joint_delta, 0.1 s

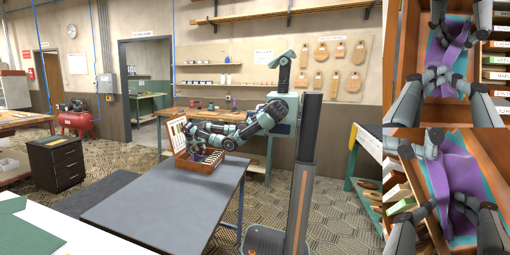R joints 44 -12 49 19 -97 39, 599 -17 853, -12 45 -89, 86 -41 -32, 31, tips 0 -25 146, 12 23 146, -12 24 147. L joints 43 -10 61 16 -101 9, 621 63 891, 0 -39 -92, -100 1 0, 0, tips 0 6 143, 12 -6 145, -12 -7 145. Torso joints 724. Base. Camera 14 1407 1458, 41 -88 -24, -91 -42 0

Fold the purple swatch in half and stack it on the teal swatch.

R493497511497496502501t500501499i500500500m500500500 Lt500494497i500505498m500504499 B500500500
